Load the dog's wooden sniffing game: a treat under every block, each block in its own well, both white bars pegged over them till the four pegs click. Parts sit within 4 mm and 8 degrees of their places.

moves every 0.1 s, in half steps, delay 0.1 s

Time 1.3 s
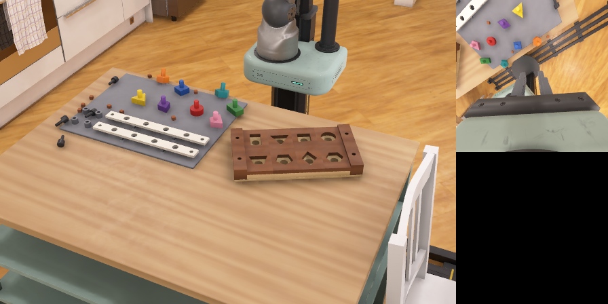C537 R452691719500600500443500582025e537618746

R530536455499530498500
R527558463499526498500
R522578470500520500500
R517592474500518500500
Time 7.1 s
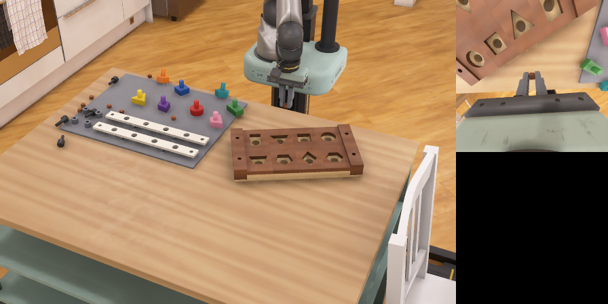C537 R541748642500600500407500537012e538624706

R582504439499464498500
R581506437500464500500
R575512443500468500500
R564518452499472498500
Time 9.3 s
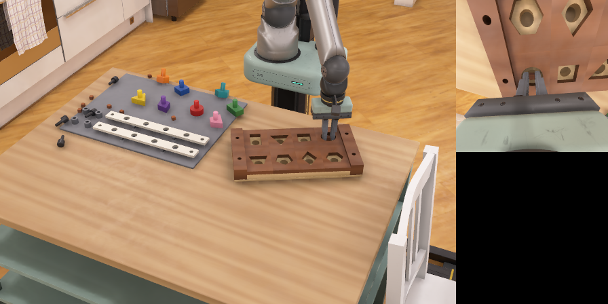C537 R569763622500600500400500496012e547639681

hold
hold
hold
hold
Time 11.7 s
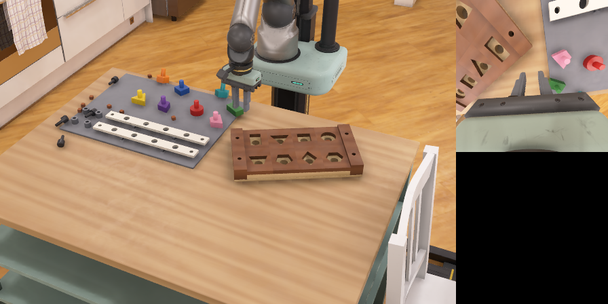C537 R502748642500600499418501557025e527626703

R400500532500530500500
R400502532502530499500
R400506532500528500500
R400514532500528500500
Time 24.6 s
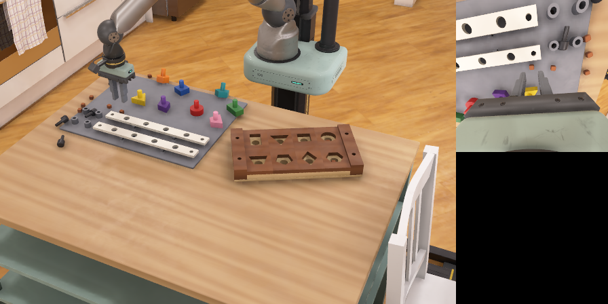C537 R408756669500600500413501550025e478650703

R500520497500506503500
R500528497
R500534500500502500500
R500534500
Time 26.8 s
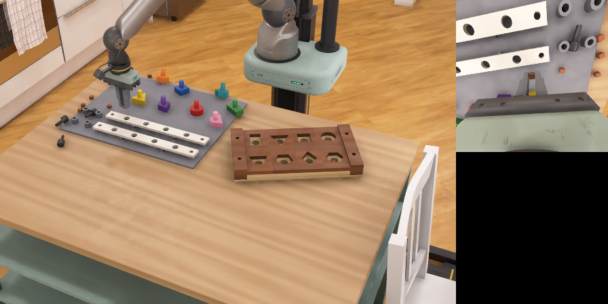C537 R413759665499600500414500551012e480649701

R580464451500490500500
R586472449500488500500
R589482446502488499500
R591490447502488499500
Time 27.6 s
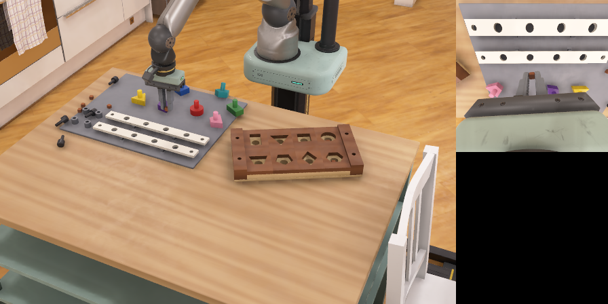C537 R451750643499600500406499535012e501637696

R593500445500488500500
R594498444500488500500
R592500444500488500500
R593500445499488498500
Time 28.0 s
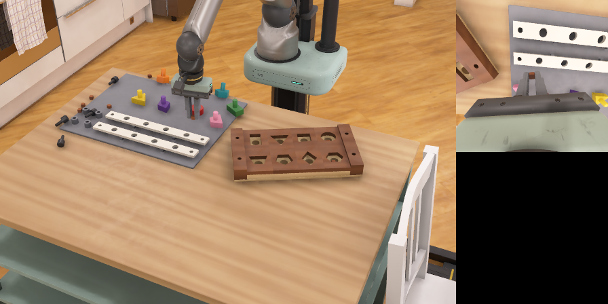C537 R471750631499600500403499526012e510636692

R593500445500486497500
R592500444502486499500
R592502444500488500500
R593500445500488500500
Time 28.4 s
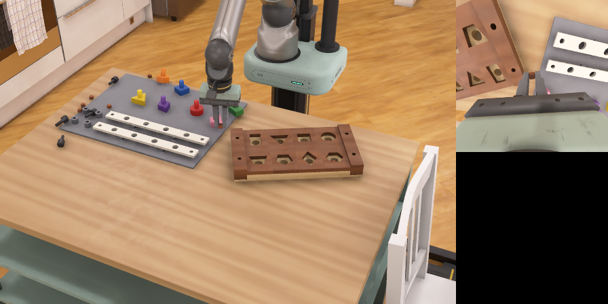C537 R492750619500600500401500516012e517637687

R593502445500488500500
R592504444500488500500
R590506445500488500500
R589508446499488498500
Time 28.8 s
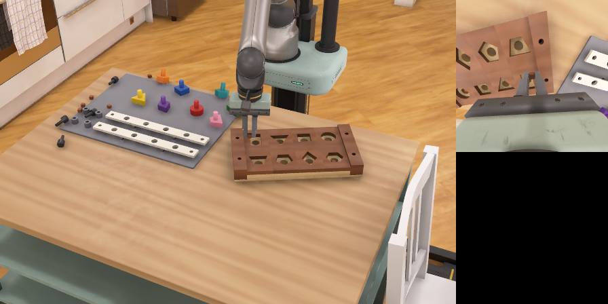C537 R512750607500600500400499507012e524640680

R580516454499488498500
R565520462500490500500
R544522472500494500500
R528522483
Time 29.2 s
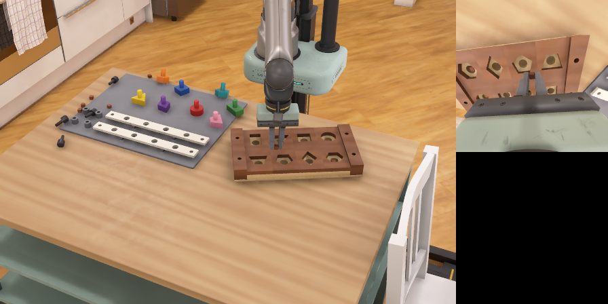C537 R530753597500600500400500498012e531646673

R512518492498498501500
R505512496
hold
hold
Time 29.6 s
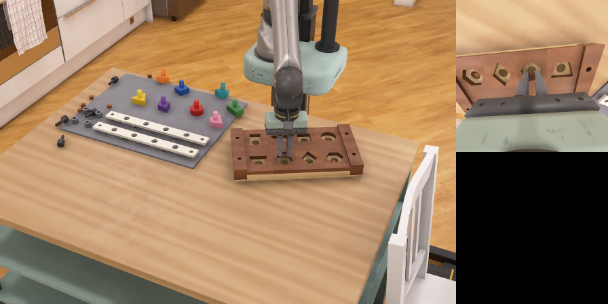C537 R534757595499600500400499496012e533649670

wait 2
R501502502
R501504502502500499500
R501510502
R498518501
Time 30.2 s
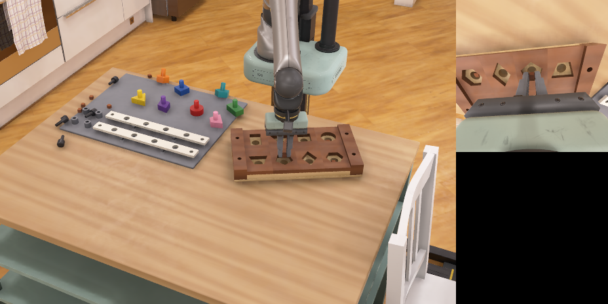C537 R534758595499600500400499496012e533649670

R500522500499500498500
R500522500
R500516500
R501510502
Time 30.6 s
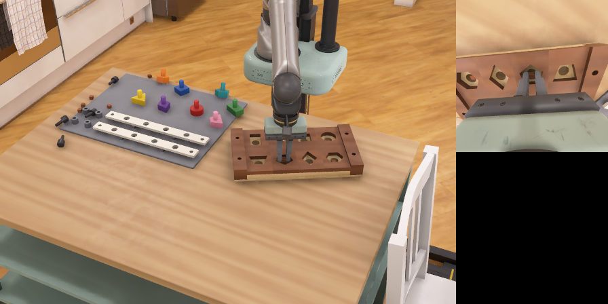C537 R533762595500600500400500496012e532651669

R500506500
R500502500500500500503
hold
hold
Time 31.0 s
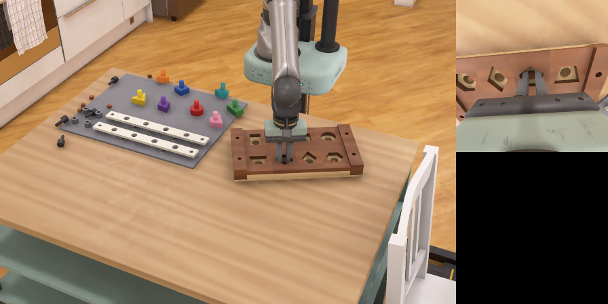C537 R534763595500600500400500496015e532651668

hold
hold
R500496500
R500492500
R500484500
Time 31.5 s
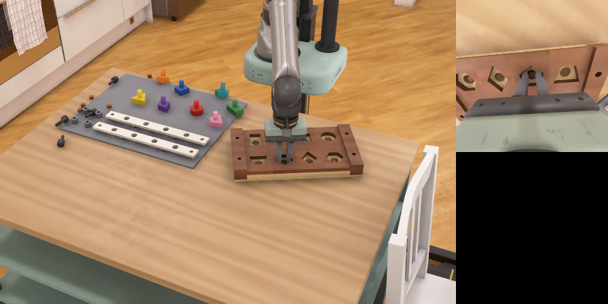C537 R534763595500600500400500496015e532651668

R498476501
R490468506500502500500
R478464514500504500500
R460464524500506500500
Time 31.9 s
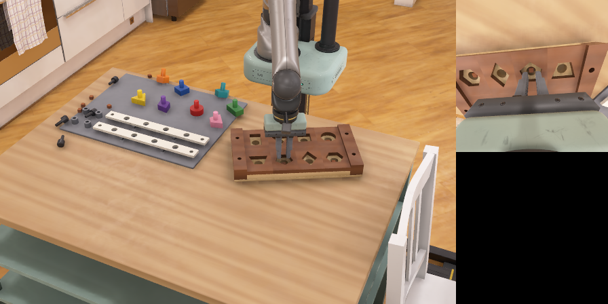C537 R533758596500600500400500497015e532648670

R442466534501508502510
R426472543501510502500
R417478551500512500500
R411484554500514500500
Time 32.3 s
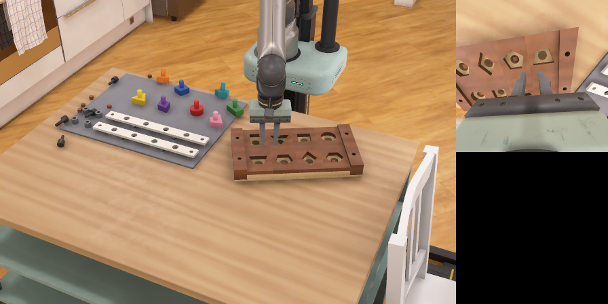C537 R521751603500600500400500503025e528642678

R410490555500514500500
R410496555500514500500
R408498556500514500500
R408500556503514500500
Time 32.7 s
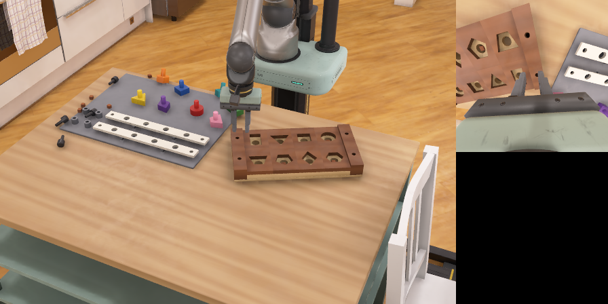C537 R501748615500600500401500513025e520637686

R410500555503514500500
R410500555500514500500
R408500556500514500500
R408500556501514502500
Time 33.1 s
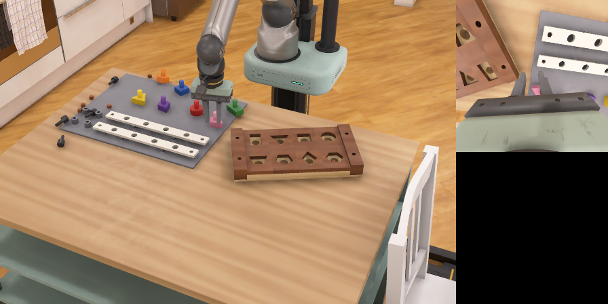C537 R481748627500600500403500524025e513635691

R410500555501512502500
R410500555500514500500
R410500555500514500500
R410500555500514500500
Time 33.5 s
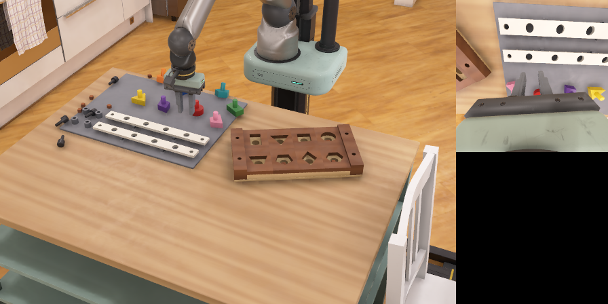C537 R461748639500600501406500534025e506636695

R408500556498514501500
R408500556501514502500
R410500555501514502500
R409502553500512500500
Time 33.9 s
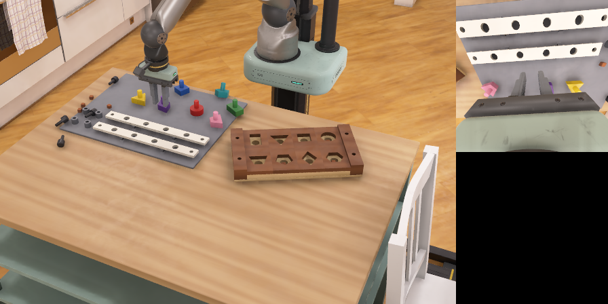C537 R441748651500600501410500544025e497638699

R408502556500512500500
R410506555501514502500
R413512555501514502500
R413520552498514501500
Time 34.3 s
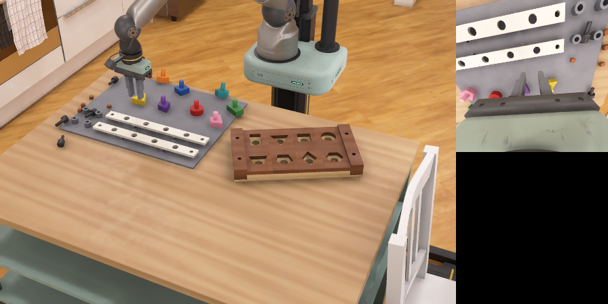C537 R421749663500600501415499552025e487643702

R419524550498512501500
R431524542500510500500
R444520533500508500500
R463514522500506503500
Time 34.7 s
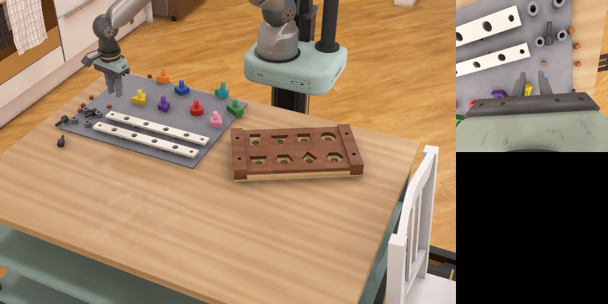C537 R403754674500600501420499560025e476651704

R479508513500504503500
R491502505
hold
hold
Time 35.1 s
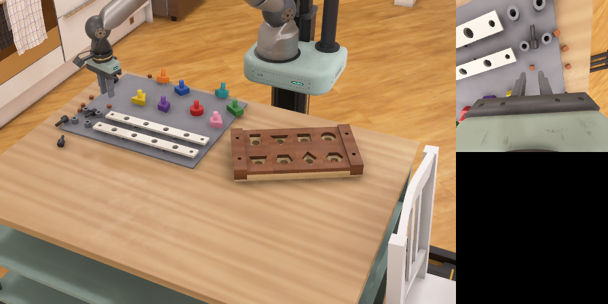C537 R397756677499600501422499563025e472655705

hold
R500508500
R500516500
R500528500500502500500
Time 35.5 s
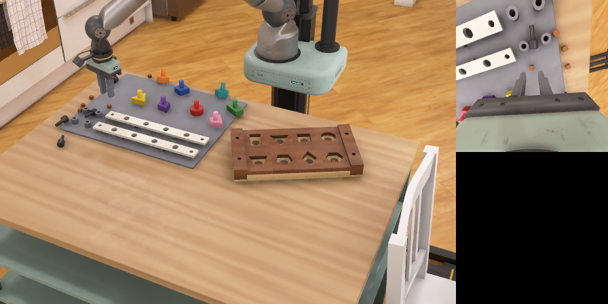C537 R397756677499600501422499563025e472655705

R500536500
R500540500
R500536500
R500524500
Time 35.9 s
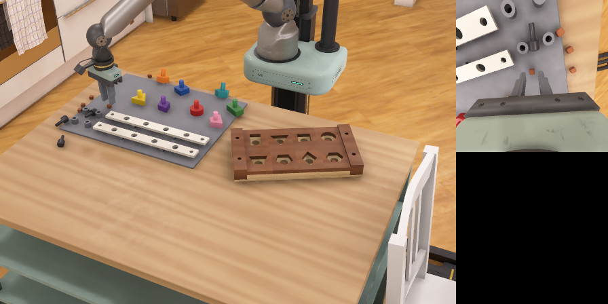C537 R397764677499600501423499563025e470658704

R500514500
hold
hold
R500500500500500500485
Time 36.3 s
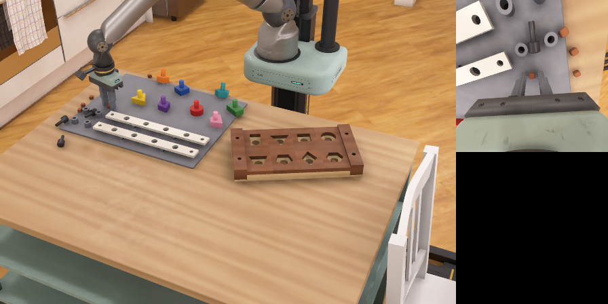C537 R397767677499600501423499563025e469660703

hold
hold
hold
R500498500500500500497
R500496500
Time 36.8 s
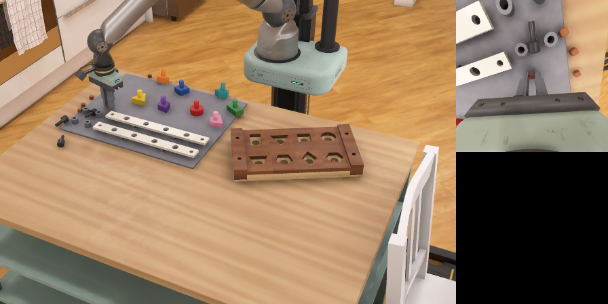C537 R397767677499600501423499563012e469660703

R500492500
R503484497
R509476495
R522468489500498500500
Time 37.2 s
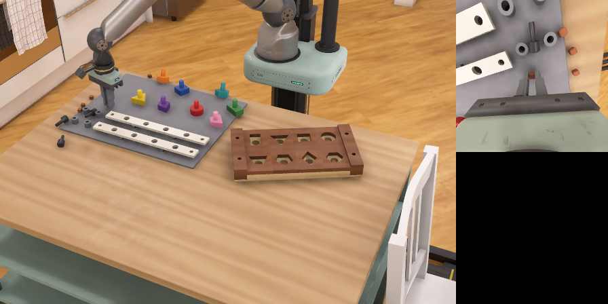C537 R397765677499600501423499563012e470659703

R537460481500494500500
R554456471500492500500
R568458462502490499500
R579464457500490497500
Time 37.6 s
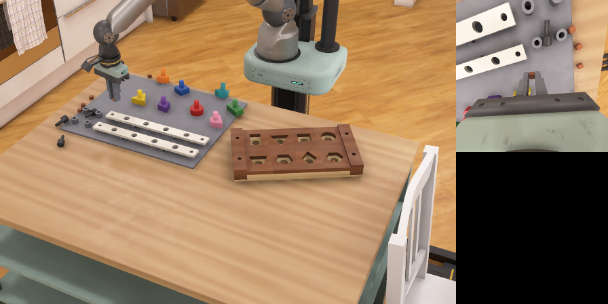C537 R405757673499600501420499560012e477651703

R585472455499490498500
R588480452500488500500
R590488451500488500500
R593496451502488499500
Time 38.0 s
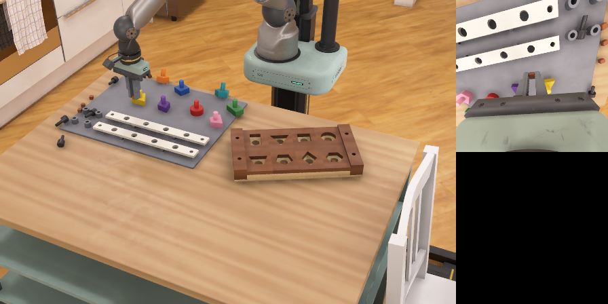C537 R423751663499600500416499554012e489642702

R591500452502488499500
R591500449499486498500
R591500449499486498500
R593500451500488500500
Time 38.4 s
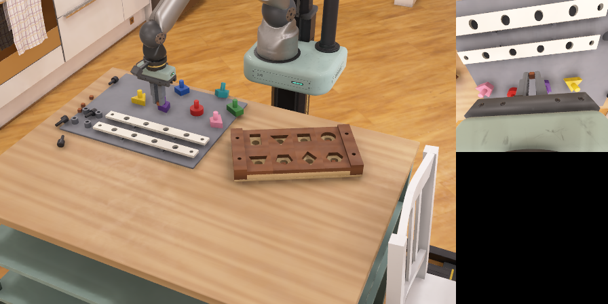C537 R444750652499600500411499545012e499637700

R593500451500488500500
R593500451500488500500
R591500449502488499500
R593500451500488497500
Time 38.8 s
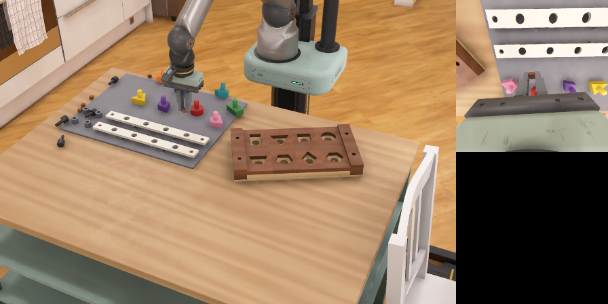C537 R464750642499600500407499537012e508634697

R593500451499488498500
R593500451500488500500
R591500449500486500500
R591500449499486498500
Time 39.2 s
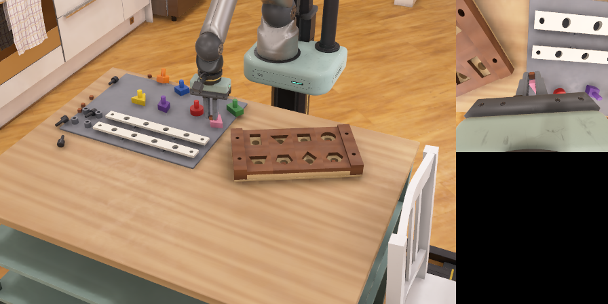C537 R485750631499600500404499528012e515633693

R593500451499488498500
R593500451500488500500
R593500451500488500500
R591500449500488500500
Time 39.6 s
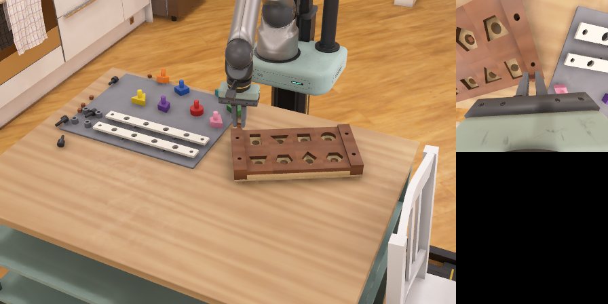C537 R505750620500600500402500518012e523635688

R591502449499486498500
R594502450499486498500
R593502451500488500500
R590506451500488500500
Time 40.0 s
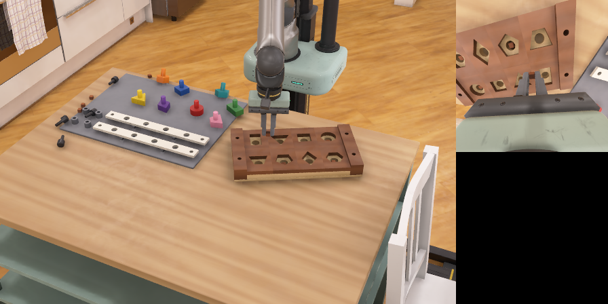C537 R526750609500600500400500508012e530638682

R587510453500488500500
R578516458499490498500
R565520465499492498500
R543522476500494500500
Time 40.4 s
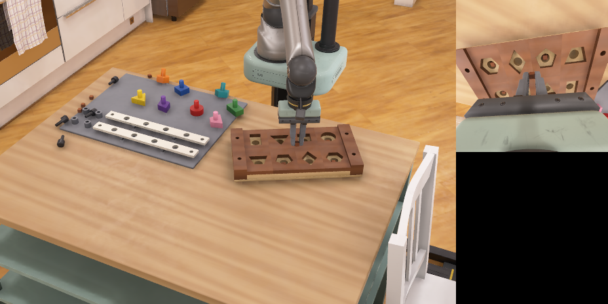C537 R545752599500600500400500500012e537644674

R527522485500496500500
R512518492
R503512497
hold
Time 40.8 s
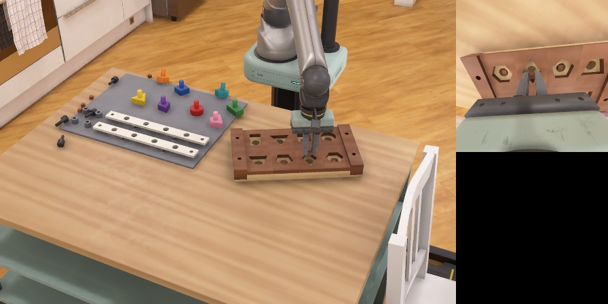C537 R552757595500600500400500496012e540649670

hold
hold
R498502501
R500504503
R500510503
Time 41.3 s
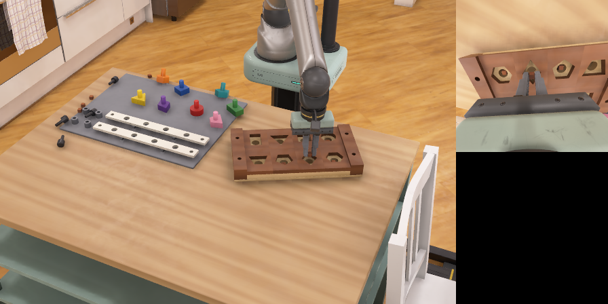C537 R551758596500600500400500496012e540649670

R500514503
R500512500
R500508500
hold
